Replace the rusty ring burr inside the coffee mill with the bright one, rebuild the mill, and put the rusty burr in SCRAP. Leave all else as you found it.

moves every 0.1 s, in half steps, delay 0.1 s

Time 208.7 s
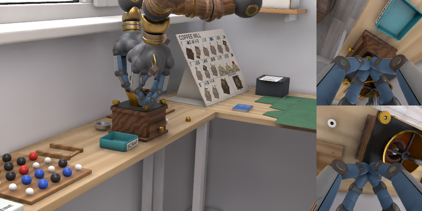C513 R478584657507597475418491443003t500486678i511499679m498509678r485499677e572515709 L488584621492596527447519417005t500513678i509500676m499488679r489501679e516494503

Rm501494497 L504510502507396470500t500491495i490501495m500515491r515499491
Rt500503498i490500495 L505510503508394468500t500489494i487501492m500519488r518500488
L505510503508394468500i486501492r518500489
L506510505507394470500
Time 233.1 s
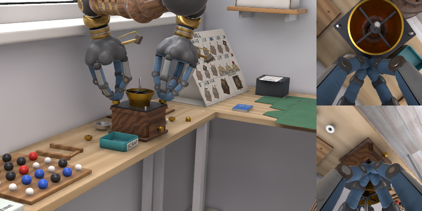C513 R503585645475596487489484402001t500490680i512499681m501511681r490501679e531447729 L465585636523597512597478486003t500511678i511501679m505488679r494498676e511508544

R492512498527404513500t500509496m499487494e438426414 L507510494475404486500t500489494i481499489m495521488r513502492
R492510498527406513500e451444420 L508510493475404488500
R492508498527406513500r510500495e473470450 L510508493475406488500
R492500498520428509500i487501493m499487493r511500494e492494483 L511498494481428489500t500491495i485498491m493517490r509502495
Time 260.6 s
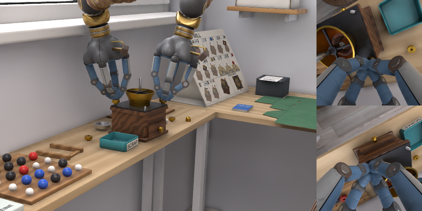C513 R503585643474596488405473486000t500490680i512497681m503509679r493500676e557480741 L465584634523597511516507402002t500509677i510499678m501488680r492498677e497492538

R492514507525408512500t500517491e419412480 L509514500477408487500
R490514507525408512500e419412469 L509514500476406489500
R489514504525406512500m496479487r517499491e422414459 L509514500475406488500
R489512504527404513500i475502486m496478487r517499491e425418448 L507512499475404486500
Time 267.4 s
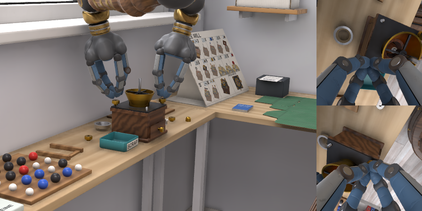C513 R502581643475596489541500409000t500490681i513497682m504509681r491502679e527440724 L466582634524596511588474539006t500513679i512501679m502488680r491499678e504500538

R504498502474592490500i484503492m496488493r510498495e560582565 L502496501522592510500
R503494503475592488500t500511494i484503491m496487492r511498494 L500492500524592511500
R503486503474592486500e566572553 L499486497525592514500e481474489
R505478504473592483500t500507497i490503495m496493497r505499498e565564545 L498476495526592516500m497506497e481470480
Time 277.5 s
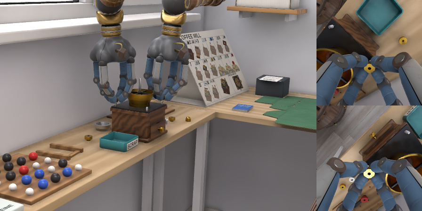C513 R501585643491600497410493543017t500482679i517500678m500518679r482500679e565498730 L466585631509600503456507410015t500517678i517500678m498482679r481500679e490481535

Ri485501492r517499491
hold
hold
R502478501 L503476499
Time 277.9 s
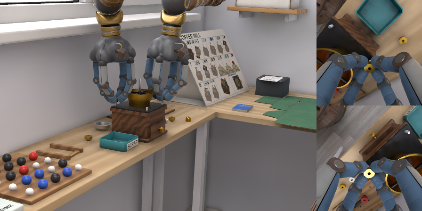C513 R501585643491600497410493544017t500482679i517500678m500518679r482500679e565498731 L466585631509600503456507410016t500517678i517500678m498482679r481500680e490481535

R504460506500498500500 L500458496500494500500
R514468531501484498500 L481472478499476502500e499490484
R525488560501470498500 L463502461497458503500r519500490e507504479
R529508584501466498500t500513493i483500490m500481489r519500489 L449528448497450503500t500488494i483499490m502519489r521499488e516518479
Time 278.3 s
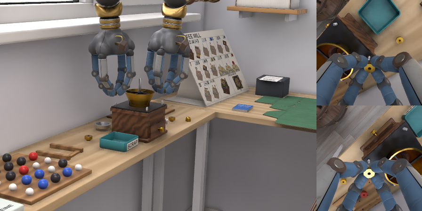C513 R503579650491600497406493532017t500482679i517500678m500518679r482500679e567493738 L461581626507600503473505404016t500517678i517500678m498482679r481500680e490480530

R534522593502466496500t500515491i480500488m500478487r521500487 L446546444497450501500t500487492i481499488m502522487r523499486e521526483
R533530595503468497500t500516491i478500487m500476486r523500486 L445556442499454502500t500485492i478499487m502524486r525500485e522528490
R534534593501472498500 L448562445498456504500
R534536593501472498500e538464551 L451564449498458504500i479499487m502524485
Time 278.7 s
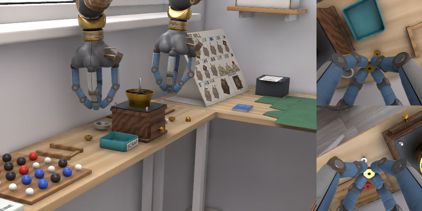C513 R510586671493600496401494508016t500482678i517500678m500518679r482500679e577485752 L449593614506600504509504401015t500517678i516500678m498482679r481500679e496486527

R534538593503472497500i479500487r523500486e530462545 L460564457498460504500
R533540590502472496500e529466538 L475556473498470504500
R532544588501470498500e530470531 L492546490498484504500
R529548584501470498500e521474525 L499538497498492504500
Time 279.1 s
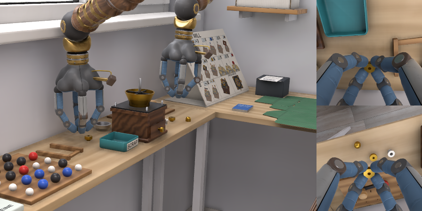C513 R516594689496600496401495488016t500482678i517500678m500518679r482500679e585478761 L443605607504600504531503405015t500517678i517500678m498482679r481500679e499492530

R527548574501472498500e512480517 L501534498
R520544551501478498500e502492505 L501518498t499487493i482499490m502520488r522500487
R510540527501484498500 L503504499t499489494i485499492m502518490r520500489
R505540509 Lt499490494i486499492m502517491r518500490
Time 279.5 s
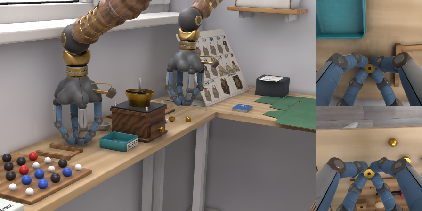C513 R521605703498600495405496469016t500482678i517500678m500518679r482500679e587476763 L442611607503600504533503406016t500517678i517500678m499482679r481500679e500494532

R503536499502498501500 Lt499490494
R503520497 Lt499489494
Rt500514492i482500490m499480488r520500488
Rt500512493i485500491m499482490r518500490
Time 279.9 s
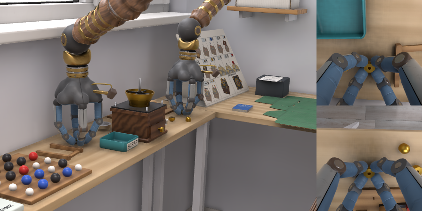C513 R522611704498600496406496467016t500482678i517500678m500518679r482500679e587479762 L442611607502600504533503406016t500517678i517500678m499482679r481500679e500494532

Rt500511494i486500492m499483491r517500490
hold
hold
R499498497
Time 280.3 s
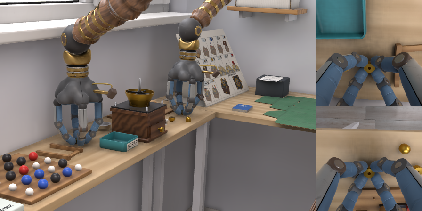C513 R522611704497600496406496467017t500482678i517500678m500518679r482500679e587479762 L442611607502600504533503406016t500517678i517500678m499482679r481500679e500494532

hold
hold
hold
Rt500506497i492500496m499491495r509500495 Lt500495497i492499496m501509495r510500495
Rt500499500i499500500m500499500r501500500 Lt500499500i499500500m500501500r501500500
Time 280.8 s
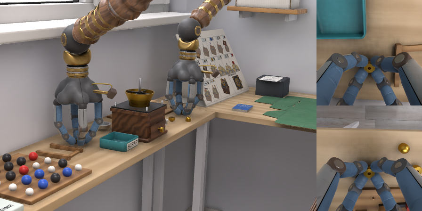C513 R521611704497600496406496467017t500482679i517500678m500518679r482500679e587479762 L442611607502600504533503406016t500518678i517500678m499482679r481500679e500494532

Ri501500500m500501500r499500500 Lt500501500i501500500m500499500r499500500
Rt500499500i502500500m500502500r499500500 Lt500502500i501500500m500498500r498500500
Rt500499499i502500499m500502499r498500499 Lt500502499i502500499m500498499r498500499
Rt500497499i503500499m500502499r498500499 Lt500503499i503500499m500498499r498500499
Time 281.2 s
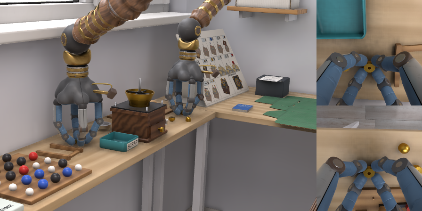C513 R521611704497600496406496467021t500480679i520499679m500521679r480500679e587479762 L442611607502600504533503406021t500520678i519500679m499480679r478500680e500494532

Rt500496500i503500500m500503500r496500500 Lt500503500i504500500m500497500r496500500
Rt500497500i503500500m500503500r497500500 Li503500500m500497500r497500500
Li503500500m500497500
Ri502500500 Lt500501500i502500500m501498500
hold
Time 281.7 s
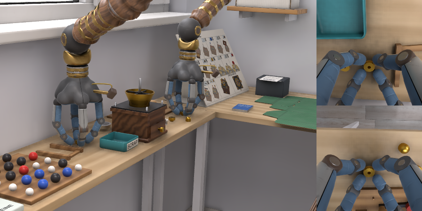C513 R521611704497600496406496467028t500476678i523499678m500524679r476500679e587479762 L442611607502600504533503406028t500523678i524500678m499476679r475500679e500494532

Lt500501500
Rt500500501 Lr501500500
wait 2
R500474500 L502472501
R498448495t500497500i503501501m500503500r497500500 L503446497502504501500t500504501i503500501m500497500r497500500
R488438474t500492500i508501501m500508500r491500500e477472507 L510430483502516505500t500509501i509500501m500492500r491500500
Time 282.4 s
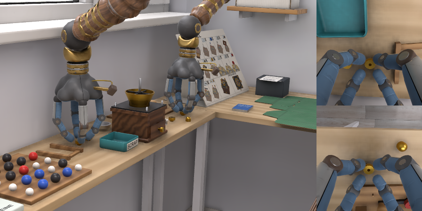C513 R521606703497600496406496467029t500476679i524500678m500524679r476500679e587476763 L442605607502600504532503405030t500524679i524500679m500475679r476500679e500492528

R475440449501500498500t500486499i514500500m500514500r486500500e455480492 L520426467502530510500t500514501i514500501m500486500r486500500e501464428
R463442432t500483500i517500500m500517500r483500500e442490478 L526424453503538512500t500517500i517500500m500483500r482500500e506456415
R458446423t500482500i519500500m500519500r481500500e436496471 L532424444502540514500t500518500i519500500m500481500r481500500e513452409
R456450420503500499500t500482500i519500500m500519500r481500500e433500464 L536424442500540513500t500518500i519500500m500481500r481500500
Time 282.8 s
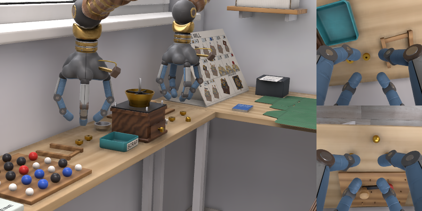C513 R513593690498600496406497467064t500457679i541500679m500541679r459500678e576472760 L448588598493600506505507400065t500543679i541500679m500459679r458500679e502483509

R456452420t500482500i519500500m500519500r481500500e431500459 L537426440500540513500t500518500i520500500m500481500r481500500
R456454420i514500500m500514500r486500500e431498455 L537428440498542514500
R456454420e431496453 L538432442498542514500m500492500
R456454420500500500500 L534442450496540514500
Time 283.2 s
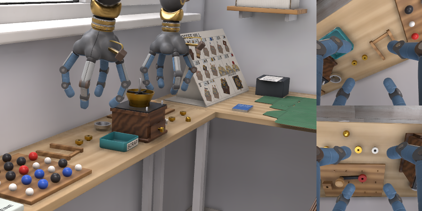C513 R503582671499600498406498467100t500440679i559500679m500559679r441500679e561472751 L455572586483598509473505404101t500561679i560500679m500441679r440500679e508470489

R456454420502500501500 L527454462496536514500
R456456420 L516474479497522507500
R456458420500500500500e435490437
R455458422501500498500e434484434
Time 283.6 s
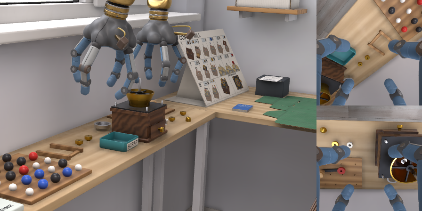C513 R493572653499600499405499467101t500439679i560500679m500560679r439500679e547471738 L459566580479597510456500410102t500561679i561500679m500440679r439500679e511462482

R456458424e439486432 L501500503500500500500
R464464435502498501500e451488440
R473472448e463490452
R487484472
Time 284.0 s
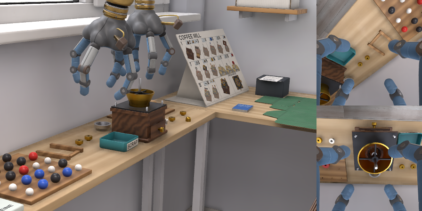C513 R483564637500600500406500467101t500439679i560500679m500560679r439500679e536467724 L458567580479597511456500410102t500561679i561500679m500440679r439500679e511462482

hold
hold
hold
hold
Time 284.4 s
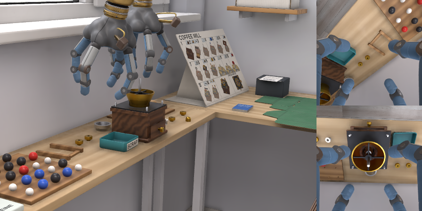C513 R483564637500600500406500467101t500439679i560500679m500560679r439500679e535467724 L459566580479597510456500410102t500561679i561500679m500440679r439500679e511462482

hold
hold
R504498502
hold
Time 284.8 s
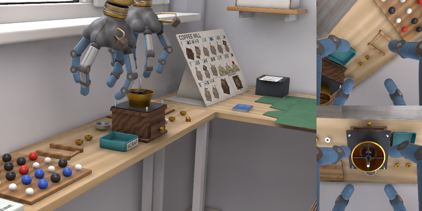C513 R483564637500600500406500467101t500439679i560500679m500560679r439500679e535467724 L458567580479597511456500410102t500561679i561500679m500440679r439500679e511462482

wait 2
Lr499500500
Lt500507502i512500502m500493502r487500502
Lt500521504i536500501m500477504r464500501
Lt500537502i565500491m500461502r435500491
